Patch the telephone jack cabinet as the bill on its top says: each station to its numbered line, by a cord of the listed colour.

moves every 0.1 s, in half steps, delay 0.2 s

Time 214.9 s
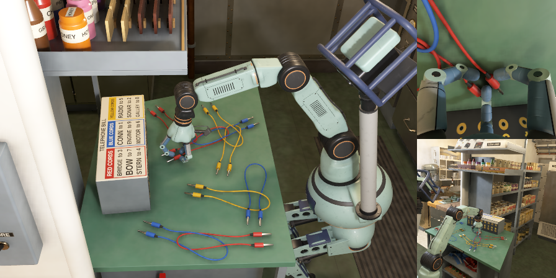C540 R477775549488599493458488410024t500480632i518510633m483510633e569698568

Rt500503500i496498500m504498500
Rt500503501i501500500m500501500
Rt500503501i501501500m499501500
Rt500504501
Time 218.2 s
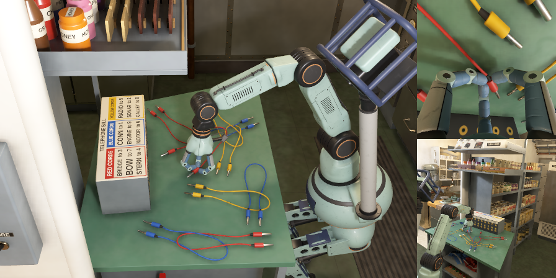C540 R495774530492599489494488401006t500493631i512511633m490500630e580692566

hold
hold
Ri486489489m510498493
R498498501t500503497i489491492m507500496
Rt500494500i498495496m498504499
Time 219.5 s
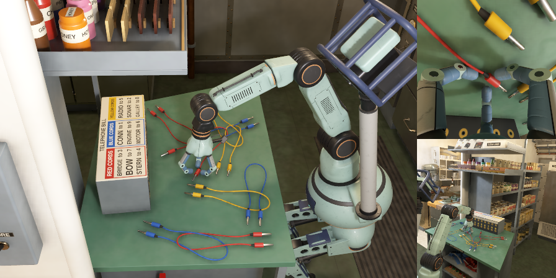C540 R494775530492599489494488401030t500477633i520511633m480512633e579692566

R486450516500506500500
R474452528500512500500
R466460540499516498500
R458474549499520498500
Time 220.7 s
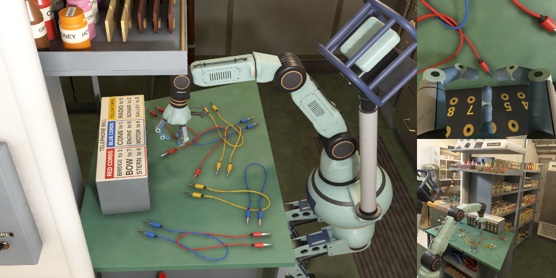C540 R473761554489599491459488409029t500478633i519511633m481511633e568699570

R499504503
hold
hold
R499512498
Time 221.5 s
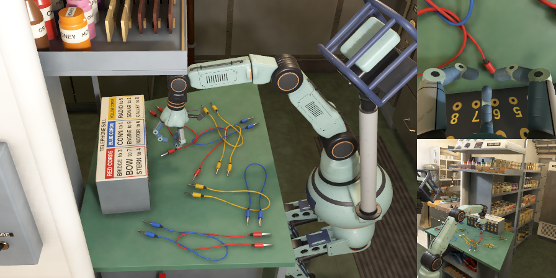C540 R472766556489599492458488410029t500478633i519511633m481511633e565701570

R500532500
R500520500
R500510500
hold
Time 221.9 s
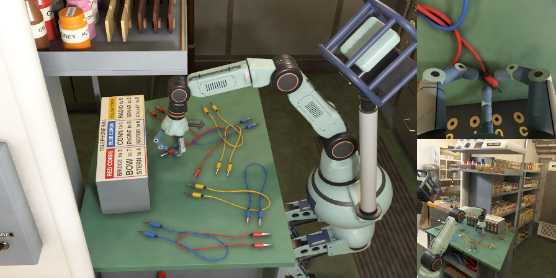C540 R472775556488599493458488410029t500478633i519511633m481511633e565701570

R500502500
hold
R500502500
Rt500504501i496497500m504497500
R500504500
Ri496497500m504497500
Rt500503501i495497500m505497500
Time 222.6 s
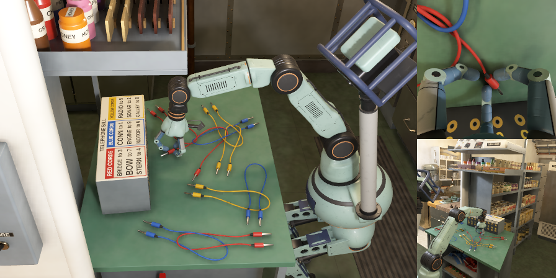C540 R472775556488599493458488410024t500480632i517510633m483510633e565701570

Rt500503501i499500500m505498500
Rt500503500m500501499
Rt500504500
Rt500504500i500500499
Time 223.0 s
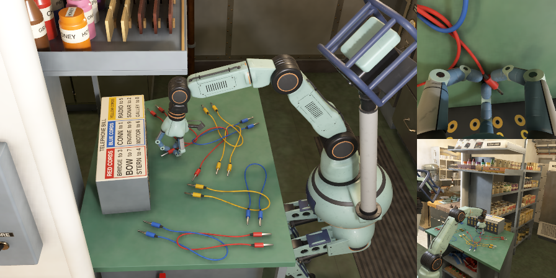C540 R472775556488599493458488410016t500485632i515508633m486507633e565701570

Rt500499500i498499499m501500499
Rt500503498i491495495m509495496
Rt500508494i485491489m515492490
R500502500t500511492i482489486m518490487
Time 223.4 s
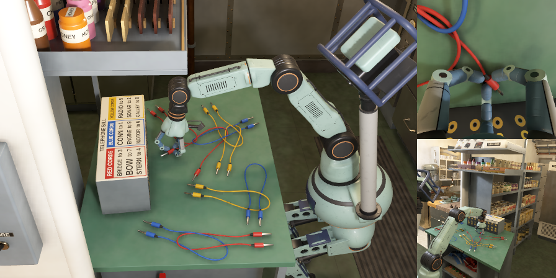C540 R472776556488599493458488410016t500487632i515509633m485508632e565701570

Rt500510493
Rt500509495i482489487m515496490
R500492500500502500500
R501478502500504500500
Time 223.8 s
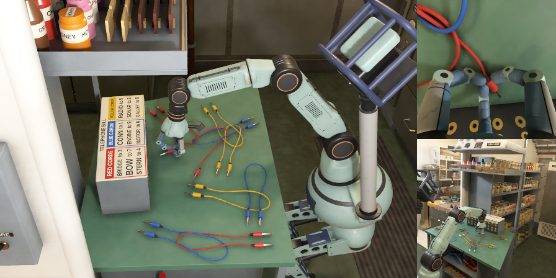C540 R472776556488599493458488410007t500491629i513509631m490500629e565701570

R501460508499514503500t500509495m515497490
R502446518498530505500t500509494i482487486
R502452529496546508500
R498478535496558512500
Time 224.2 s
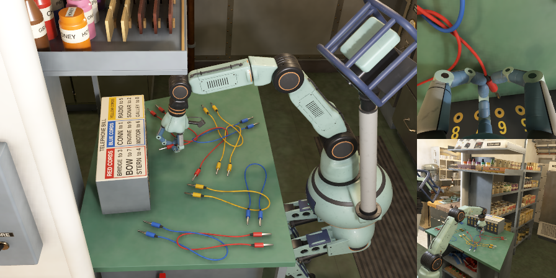C540 R472770557486599493451487414007t500492630i512510632m490500630e566700570

R490504531498556511500
R480518520498538507500
R474520510499520504500
R477514502501508502500
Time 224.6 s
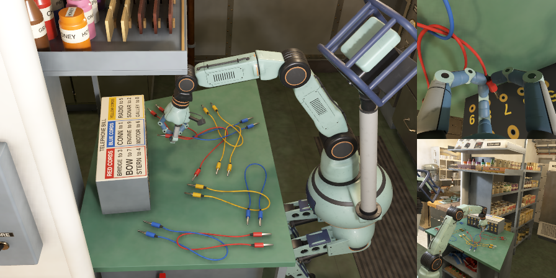C540 R470766564477597498423480439007t500492630i512510632m490500630e571696572

R485506499
R494502500500500500500
R498500501
R500500500
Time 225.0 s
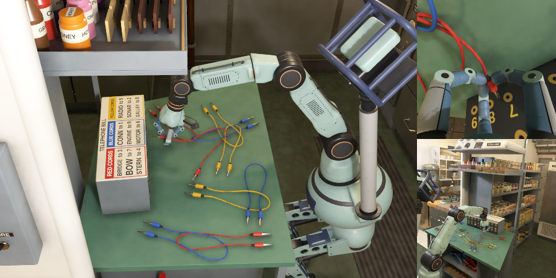C540 R466769565476597499420479444007t500492630i512510632m490500630e568699572

hold
R499502498501496502500
R497504497499484504500
R494506496498476507500
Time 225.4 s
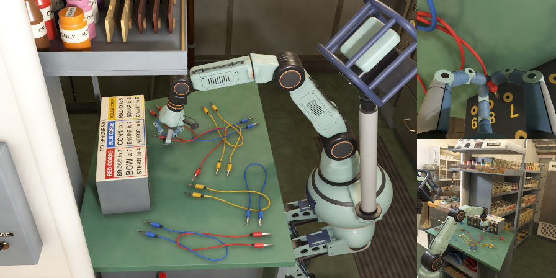C540 R465769565476597499420479444007t500492630i512510632m490500630e567699572

R493508498498474507500
R493508498498478505500
hold
hold
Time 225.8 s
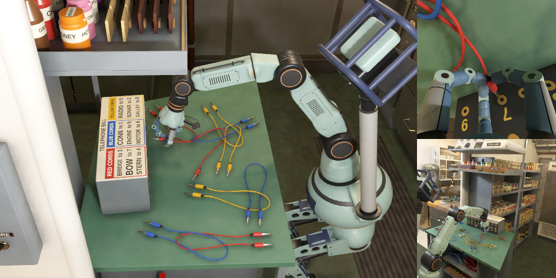C540 R464770564472596493432475431007t500492630i512510632m490500630e568699572

hold
R497500499
R491500499500498500500
R489498500
R487498500
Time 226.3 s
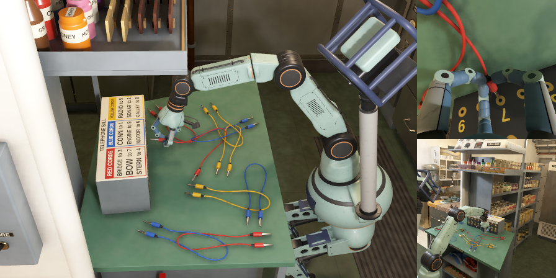C540 R464771564472596492434474430007t500492630i512510632m490500630e568699573

R489496498
R490498497
hold
R498500501
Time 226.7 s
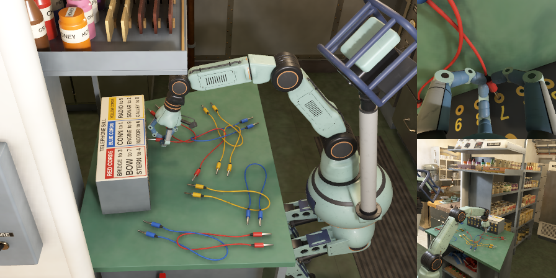C540 R461770563472596492434474429007t500492630i512510632m490500630e566701573

hold
hold
R500494500
R500490500499500503500
R497488499497500510500
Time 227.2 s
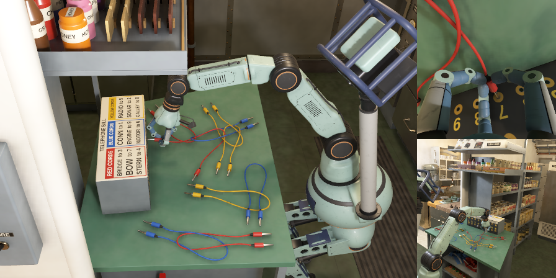C540 R460770563472596492434474429007t500492630i512510632m490500630e565701573

R496488499495500517500
R493490498494500525500
R491494499492500531500t500510494m516497489
R490498497492500531500
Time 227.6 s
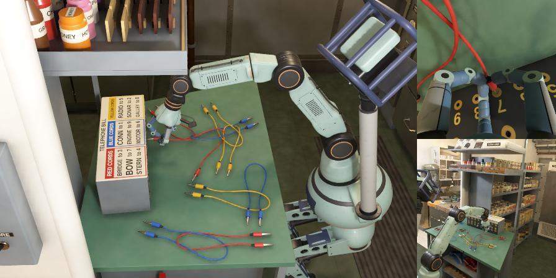C540 R460768563466593490436469430007t500492630i511510632m490499630e568699573

R489500498492500531500
R489500500492500531500i483485485
R492498501492502526500m516498488
R491498499495502517500
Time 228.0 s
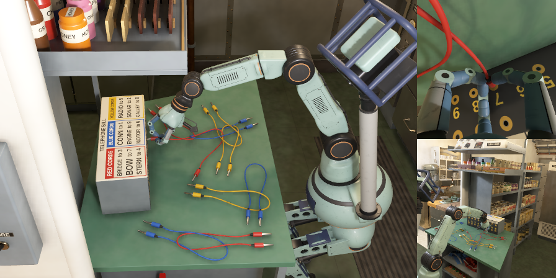C540 R457767562446583484445451432006t500492630i510511632m491498631e576694574

hold
hold
hold
R486498497501500502500
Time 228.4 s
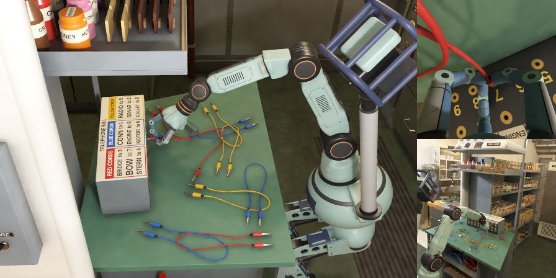C540 R456767562436574482452442434006t500491630i511511632m491498631e579692574

R477498496499500504500
R473498495498500505500
R475500496
R482498498499500503500
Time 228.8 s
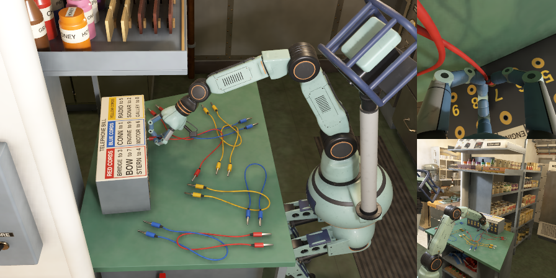C540 R455767562434573482453441435006t500491630i511510632m491498630e578692574

hold
hold
R495498498t500509495i486489490m511497491
R500498500t500503498i495496497m504500497
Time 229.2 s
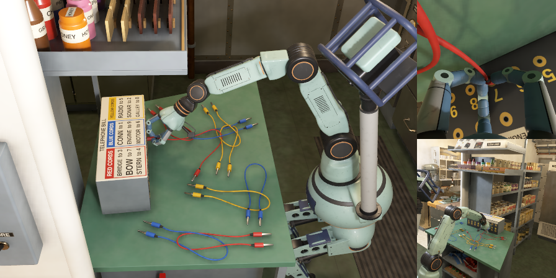C540 R453767562433572481453440435006t500491630i511510632m491498630e577693574

R502498499t500499500i501500500m499501500
R504500499t500497500i503501500m497502500
R508500499t500496500i503501500m496503500
R515500501i502501499
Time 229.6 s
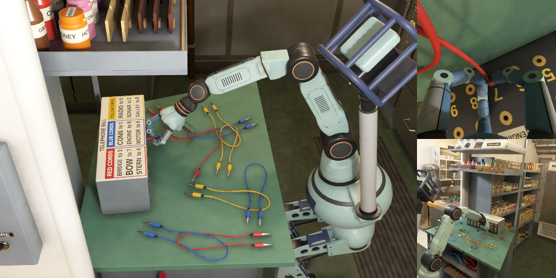C540 R454767562433572481454440435009t500490631i512511633m490498631e578692574

R520494503501500497500i501500500m499501500
R522486503502502495500t500498501i499499500m497504501
R522470501503506486500t500498501i500498500m498506501
R522454501504510477500t500498501i500498500m499506501
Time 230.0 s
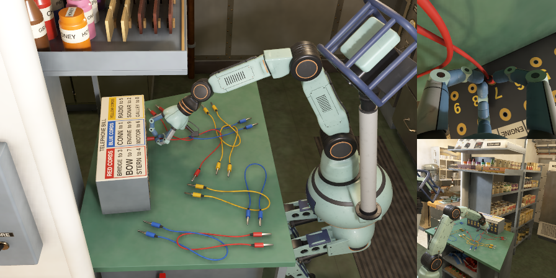C540 R457766562434573482453441435014t500486631i515511632m487500631e580691574

R523446504505512473500t500498501i500498500m500505501
R519446506505514473500
R512458504504512477500i500499500
R507472502503508484500
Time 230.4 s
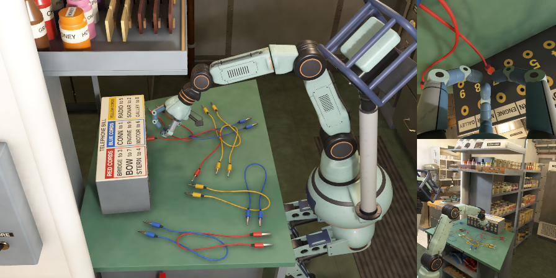C540 R462756563445583489439452437017t500484632i514509633m486507632e583690574

R504486501501504491500
hold
R500500500
Rm500501500
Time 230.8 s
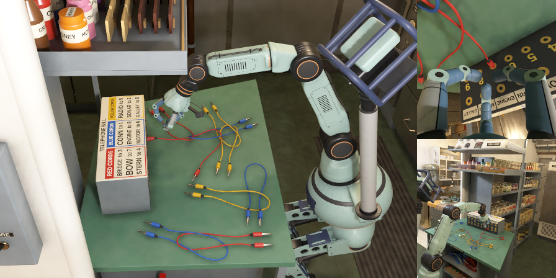C540 R464751564454588493431460440017t500483632i514509633m486508632e580691573

R501500502t500495500i505502500m495503500
R508502510499506498500
R519504523501512496500i504502500
R536508542499522492500
R553512558496534489500
R563514569495540487500
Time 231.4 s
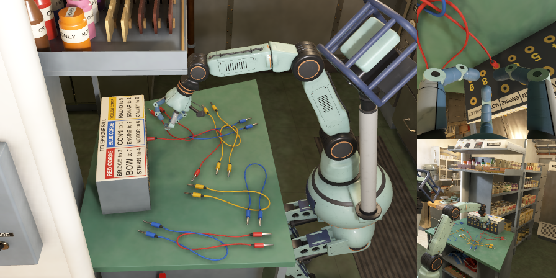C540 R466751566455589496428461443027t500479632i519510633m481510632e582690573

R564514572495542487500
R565516574493542488500
R566516576493542486500
R568516576491544486500
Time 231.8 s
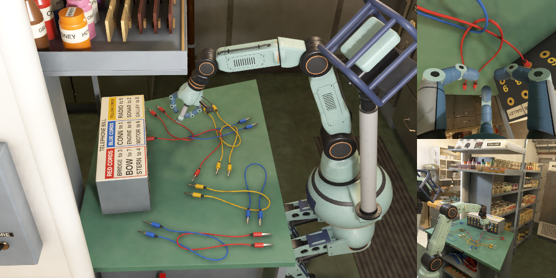C540 R479754581463593504412466467028t500478632i519511633m481511632e589687575

R567516574490542489500
R565514574490542489500
R565516574490542489500
R561516569490540491500
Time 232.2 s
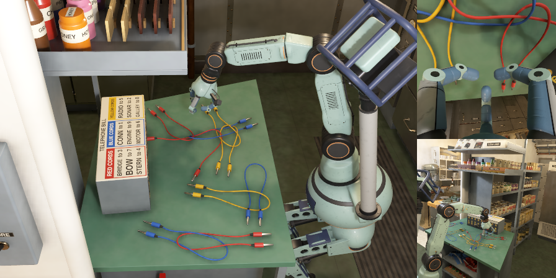C540 R494758598473596507404473500028t500478632i519511633m481511632e595685576

R557514564491536493500
R540510547492526496500
R525506529495516498500
R511502513499508498500
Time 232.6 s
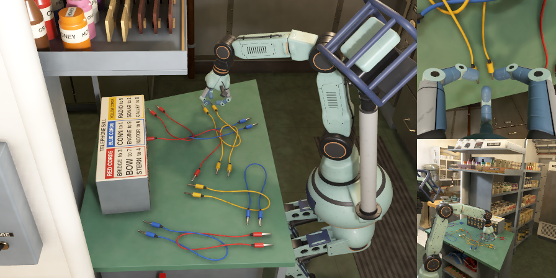C540 R507761614481598506407481531028t500478632i519511633m481511632e598684576

hold
R500500500
hold
R500502500t500497500i502502500m498502500
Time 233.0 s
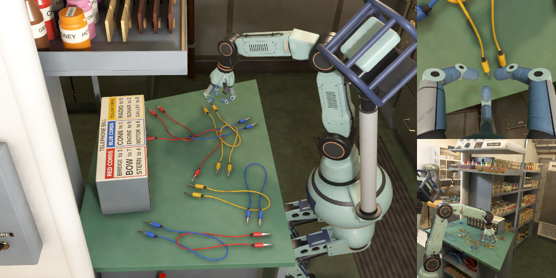C540 R511762618483598505409482538028t500478632i519511633m481511632e598684576

R500512500
R500524500499500498500
R501538502
R501548502i501500500
R502544499
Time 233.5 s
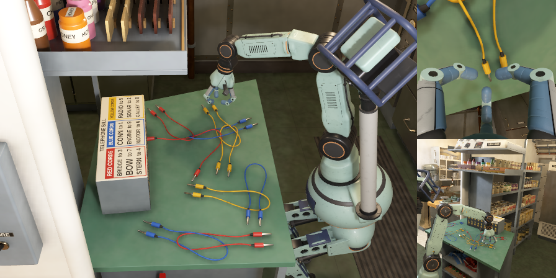C540 R511765618483598505409483538033t500476632i521512633m479512632e597684577

R502534499
R500520500
R500510500
hold
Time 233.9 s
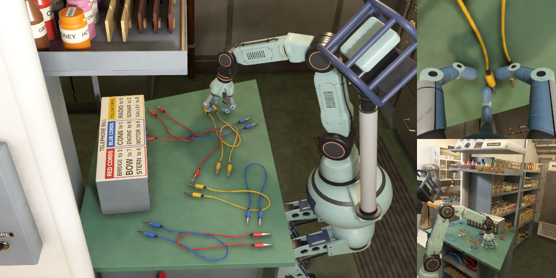C540 R511774618484599505409483538034t500475632i522512633m479513632e595685578

Rt500499501
Rt500498502
hold
Rt500503502i495498500m504497500
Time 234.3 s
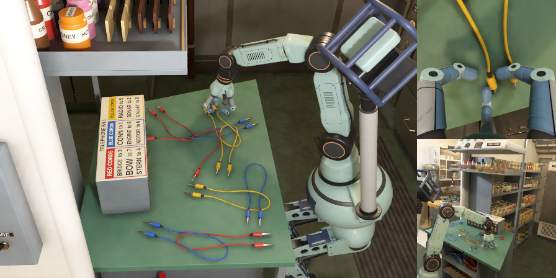C540 R511775618484599505409483538033t500476631i522512633m479513632e595685578

R501504502
R499506503t500503501i496497500m504497500
R498506501t500503501i496497500m504498500
Ri496497500m504498500
Rt500502501i500501500m504498500
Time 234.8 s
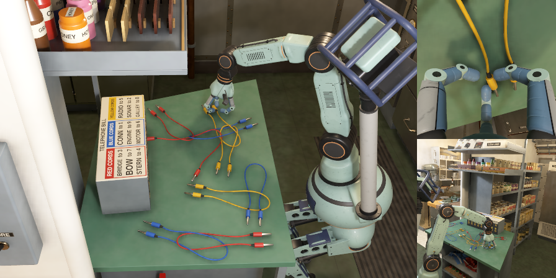C540 R511775618484599505409483538024t500480632i518510633m482510632e595685578

Rt500503501i501501500m505498500
Rt500503501m505498500
Rt500503501m505498500
Rt500503501m505497500
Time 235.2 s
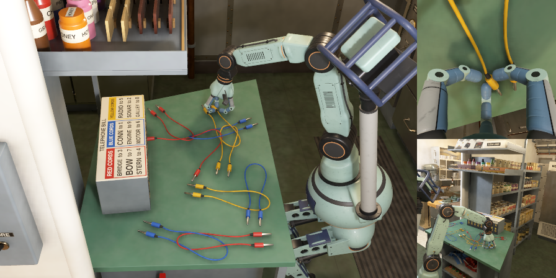C540 R511775618484599505409483538018t500484632i517510633m486507633e595685578

Rt500503501m505497499
Rt500503501m500500499
Rt500503501
Rt500503501
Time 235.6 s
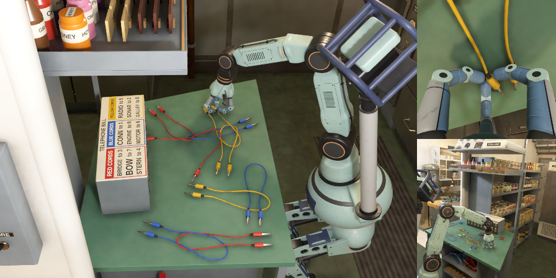C540 R511775618484599505409483538013t500489632i518510633m490505633e595685578

Rt500504501m500501500
Rt500504501
Rt500501499i495497497m504498498
Rt500504495i488493492m510494492
